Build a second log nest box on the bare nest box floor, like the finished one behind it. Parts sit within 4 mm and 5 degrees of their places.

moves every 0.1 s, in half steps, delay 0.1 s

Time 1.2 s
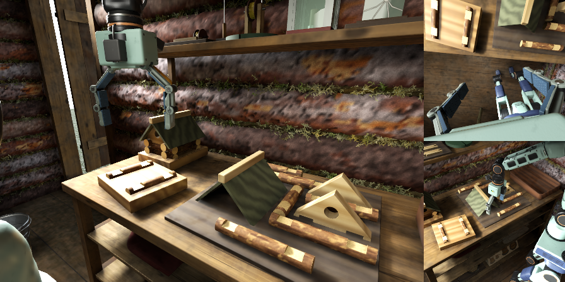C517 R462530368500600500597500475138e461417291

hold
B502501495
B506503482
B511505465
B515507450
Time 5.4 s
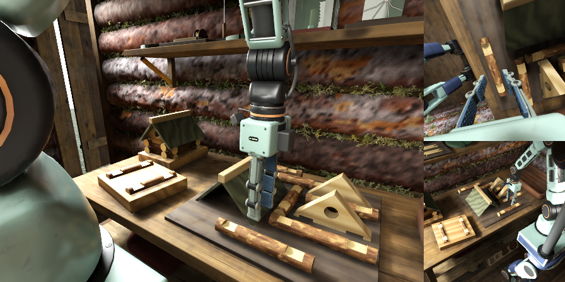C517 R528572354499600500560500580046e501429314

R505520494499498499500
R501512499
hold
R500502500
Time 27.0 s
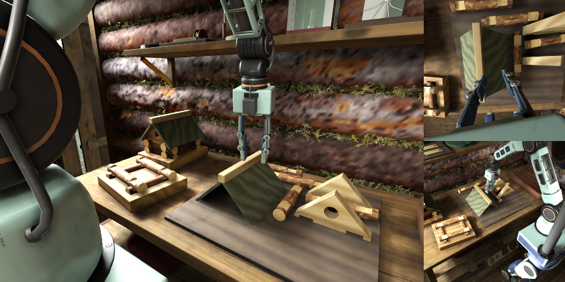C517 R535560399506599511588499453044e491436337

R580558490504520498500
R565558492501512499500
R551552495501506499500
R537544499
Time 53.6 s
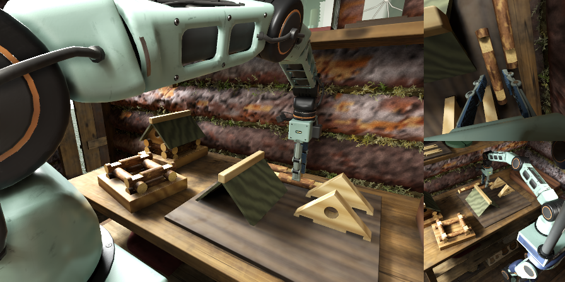C517 R573583425506600508558490581046e521487351

R501528501
R501522501
R501516501
R501510501
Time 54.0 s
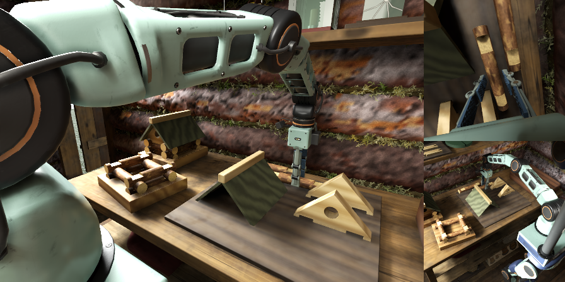C517 R573589425505600508558491581046e522491352

hold
hold
hold
R500500500499500501460
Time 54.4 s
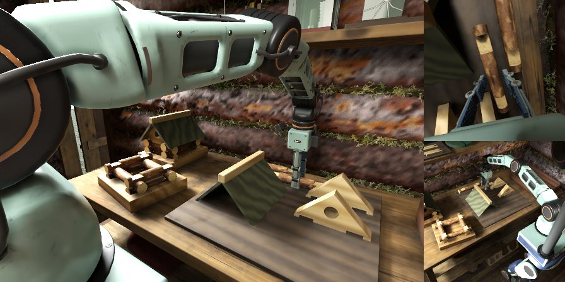C517 R573590425506600508558490581046e522491352

R500500500499500501460
R500500500500500500460
R500500500501500499463
hold
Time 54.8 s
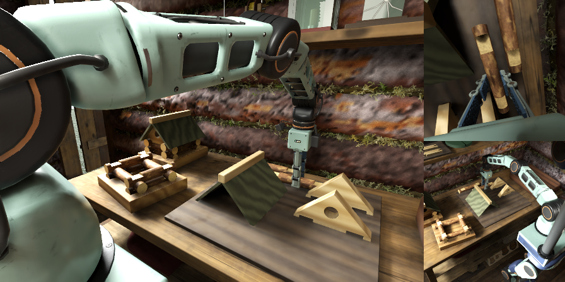C517 R573590425505600508558490581032e522492352

hold
R503490500
R506474500
R504458501501500499500
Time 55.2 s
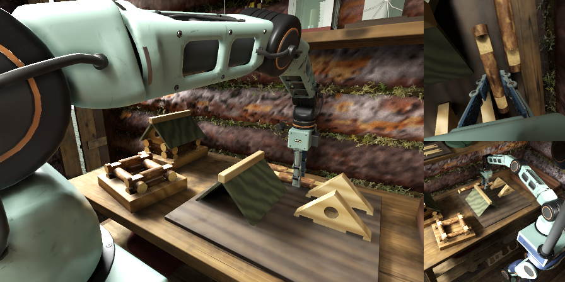C517 R574587425506600508558490581032e522491351

R500448506507500495500
R489448512515500489500
R474454519523502484500
R459454527529504480500
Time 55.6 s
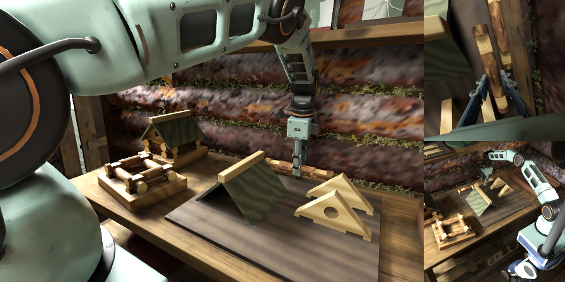C517 R572577428514597519557477579032e520473347

R448446536532504480500
R436438539529504483500
R429434541524504486500
R418436541517504491500
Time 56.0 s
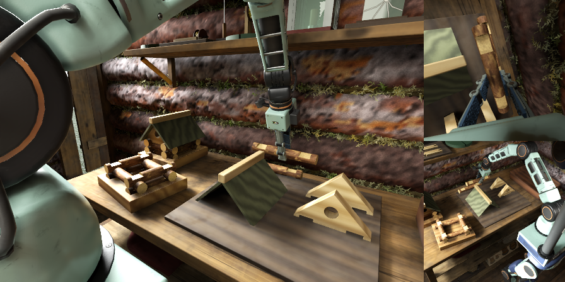C517 R559564436527588539555453569032e506453344

R411444537510504495500
R406456528
R399468521497502503500
R392478514495504506500
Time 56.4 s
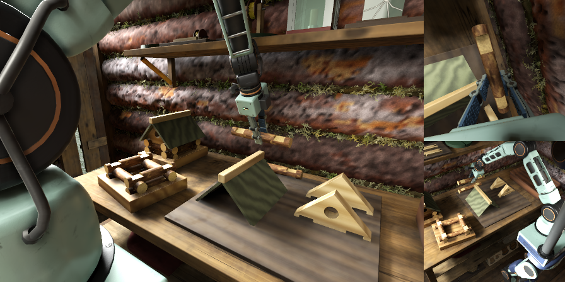C517 R538554443529586541556450566032e490444346

R390488510490504507500
R388494506488504510500
R390500502486504512500
R390506499485502513500
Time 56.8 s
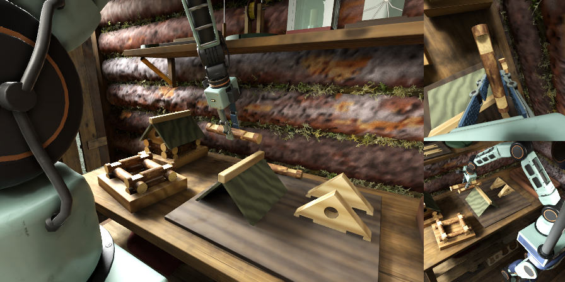C517 R514552444525591533561459567032e479442349

R388508497483502512500
R392512496483502512500e460510520
R389514496482502513500e464514521
R388516495482504513500e470520524
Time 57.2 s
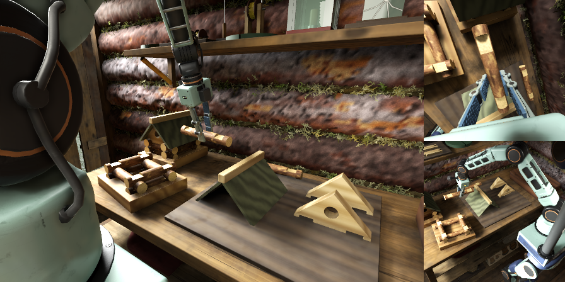C517 R489555444516596521566474571032e471444353

R391520494483504512500
R392520493486502512500
R395522493488502510500
R406522495490502507500
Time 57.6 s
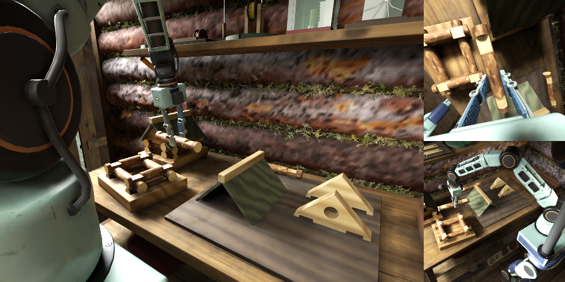C517 R463560442508599508569488571032e464449358

R419522496493500505500
R438522497497500503500
R456520497
R474516498
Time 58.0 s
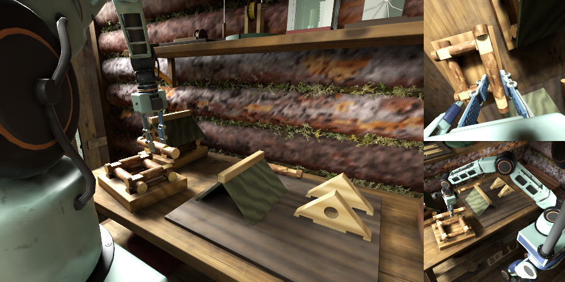C517 R451564442507600507570491571032e458453361

R490512499
R496506499
R497502500
R499500501
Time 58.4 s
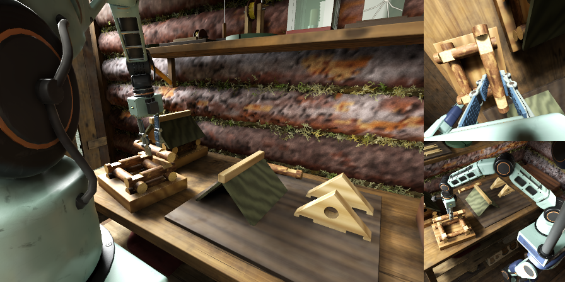C517 R449566442506600507570491571032e457454361

hold
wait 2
R500506500499500501500
R500514500497500503500
R503518500497502503500
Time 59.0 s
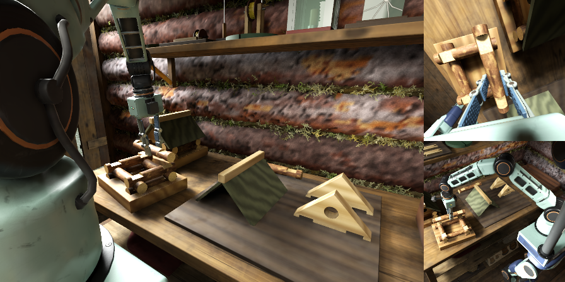C517 R449567442506600506570492571032e458455362

R503516500
R500514500499500501500
R500514500
R500516500
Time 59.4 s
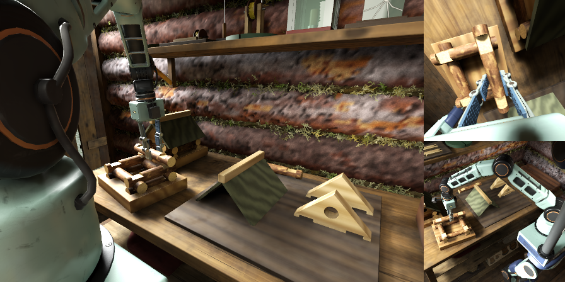C517 R450571442504600504570494571032e459457364

R500514500
R500512500
R500510500
R500506500
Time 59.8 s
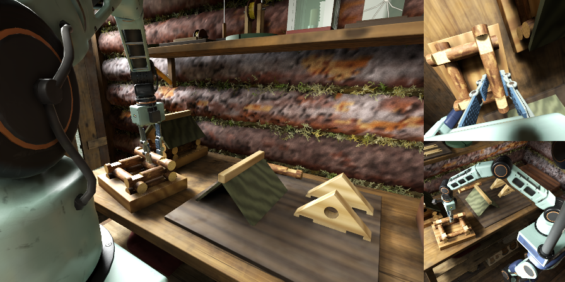C517 R450574442504600504570494571032e459459365

R500504500
hold
hold
R500502500500500500513
hold
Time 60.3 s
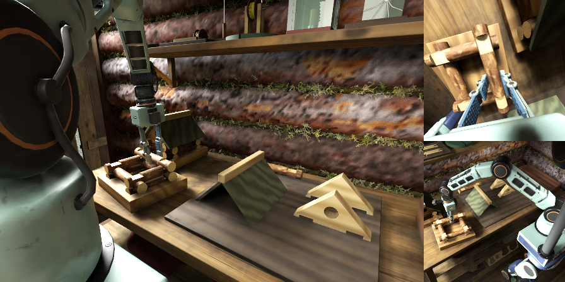C517 R450574442504600505570494571032e458459365

hold
hold
R500500500
hold
R501492499
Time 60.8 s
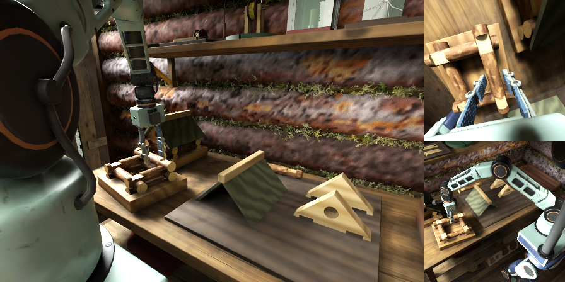C517 R450575442504600505570494571046e458459365

R504478496
R510462493
R519452491
R539452496503498497500
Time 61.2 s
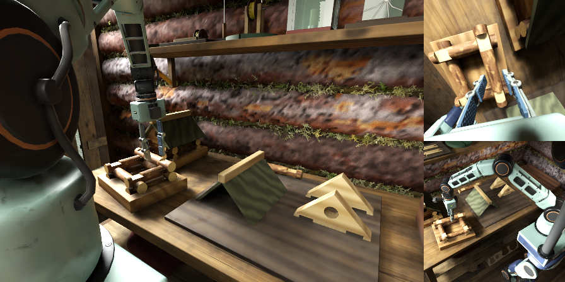C517 R452567441504600505570493571046e460454362

R564460505507496495500
R584478515507496495500
R596496523508496494500
R602512526507496493500
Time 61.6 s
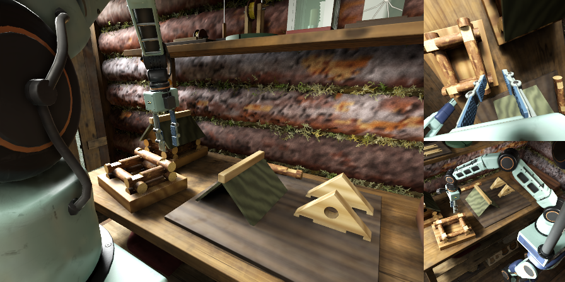C517 R469562443508599511568487572046e467451359

R599520526507496493500
R597524527510496493500
R597524527510496493500
R597526527508496494500
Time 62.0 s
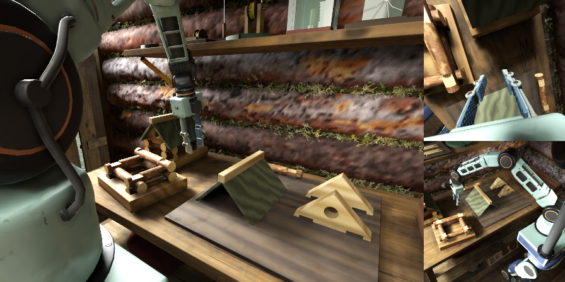C517 R491567449513598516565479573046e475456361

R596526526508496494500
R597526524507496493500
R599524523507496493500
R600522522505496494500
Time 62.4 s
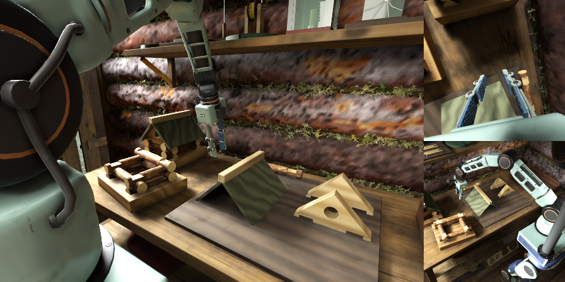C517 R512572454516596521561473574046e485464363

R601520520504496496500
R600516516504496496500
R602514510504496496500
R600510500503496497500
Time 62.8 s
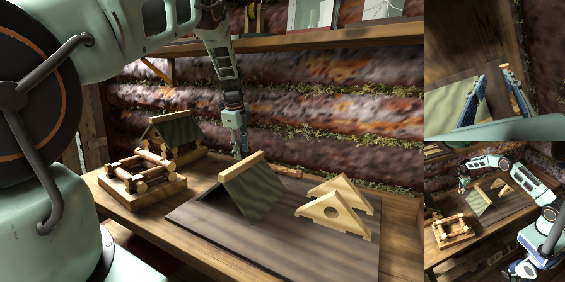C517 R535576457519595524558470576046e496475364

R593506491
R584504480501498499500
R565502471
R547502470
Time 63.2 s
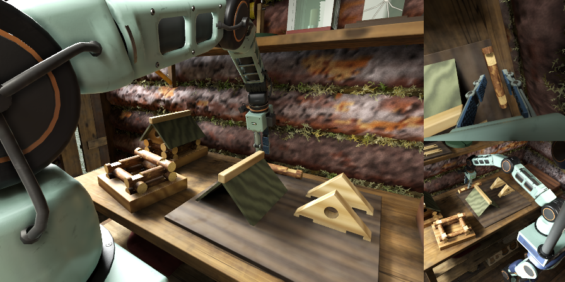C517 R553577453519595525556469577046e505480361

R532506475
R519508482
R508506491
R503504497
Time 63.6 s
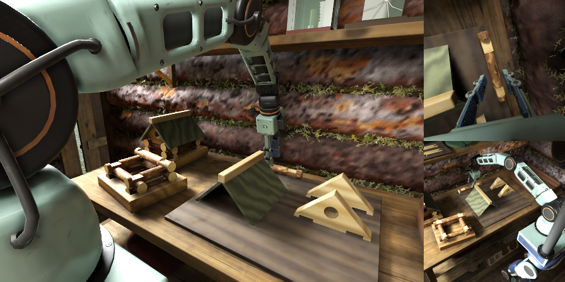C517 R558579449519595525556469577046e508479359

hold
hold
hold
R501508501
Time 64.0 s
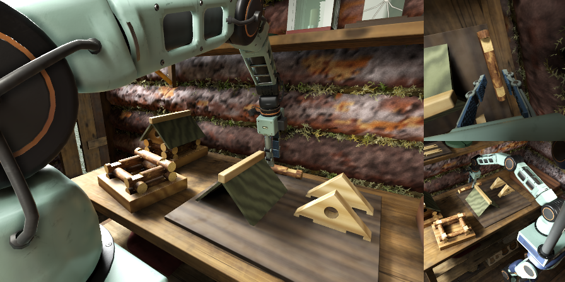C517 R558579449519595525556469577046e508479359

R503516503
R504520504
R504520504
R503524506
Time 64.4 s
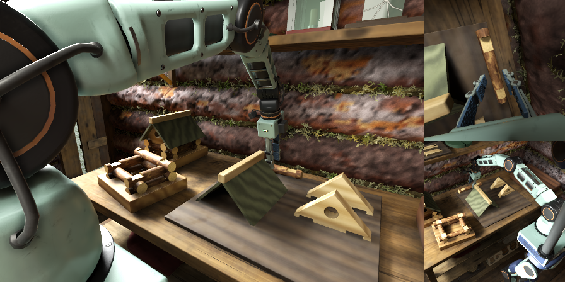C517 R559584450519595525556469577046e509483360

R506528508
R505528507
R503520506
R504512504
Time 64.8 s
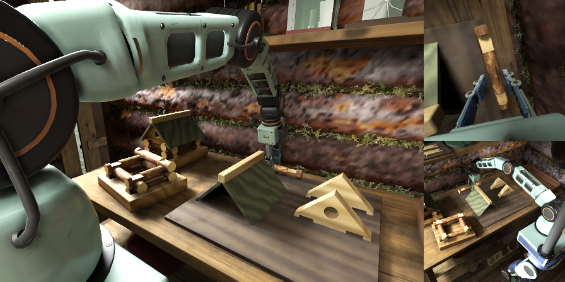C517 R559588451519595525556469577046e509489361

R503510503
hold
hold
R500500500501498501460
